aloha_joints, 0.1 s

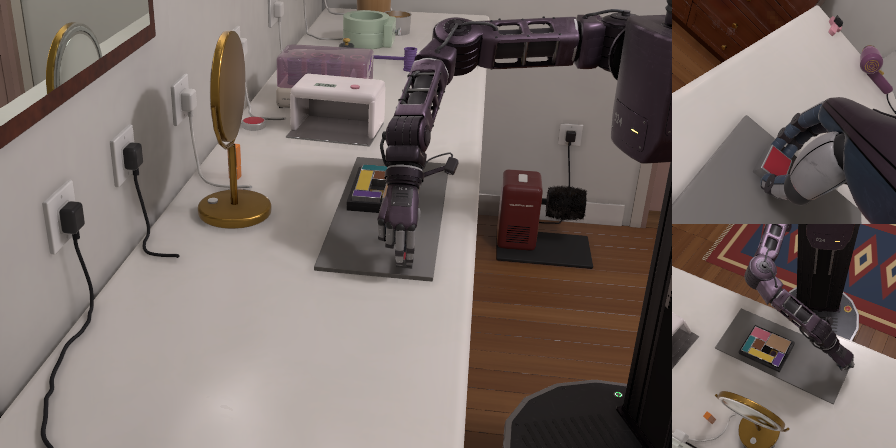R joints 91 14 -112 77 105 -32 -14, 537 88 28, 0 0 -100, 34 94 0, 23, tips 13 21 104, 20 57 105, 5 57 105, -8 34 53, -17 33 48. Torso joints 595. Base. Camera 882 1332 735, -16 -88 -45, -98 17 1
[1.580, 0.242, -1.955, 1.350, 1.825, -0.564, -0.244, 0.28, 0.013, 0.021, 0.104, 0.020, 0.057, 0.105, 0.005, 0.057, 0.105, -0.008, 0.034, 0.053, -0.017, 0.033, 0.048, 0.595, 0.000, 0.000, 0.000]

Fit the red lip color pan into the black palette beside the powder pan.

[1.603, 0.252, -1.944, 1.369, 1.829, -0.583, -0.233, 0.10, 0.014, 0.033, 0.102, 0.019, 0.051, 0.104, 0.005, 0.051, 0.103, -0.008, 0.034, 0.051, -0.018, 0.033, 0.046, 0.595, 0.000, 0.000, 0.000]
